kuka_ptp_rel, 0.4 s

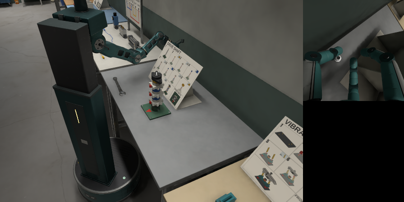R joints 21 51 62 -40 -72 158, 562 -383 106, -38 -68 -63, -91 39 12, 32, tips 0 -37 152, 24 14 153, -8 4 152. Torso joints 586. Base. Camera -835 -701 839, 73 29 -62, 37 -93 1

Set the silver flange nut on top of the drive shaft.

PTP_REL {A1 1.21, A2 0.28, A3 -3.80, A4 2.18, A5 1.93, A6 0.43}
GRIP(31.9)
